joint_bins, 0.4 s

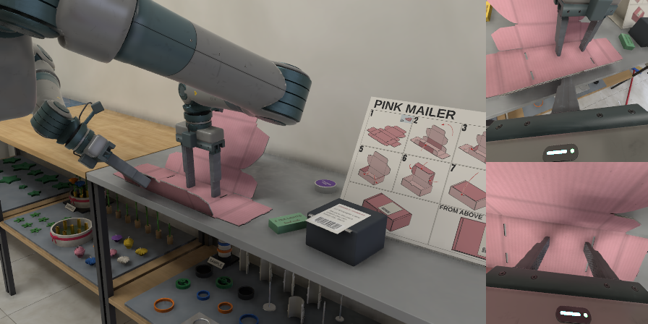R joints 65 20 -90 97 -118 84 -102, 557 -35 15, 6 0 -100, 0 -100 0, 81. L joints 60 35 -120 136 -12 -76 114, 430 43 47, 63 -42 -65, -29 -91 30, 0. Torso joints 760. Base. Camera -244 -877 492, 71 62 -33, 66 -75 1

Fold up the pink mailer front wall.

128 128 128 128 128 128 128 168 139 128 133 109 141 152 129 0 128 128 128 128
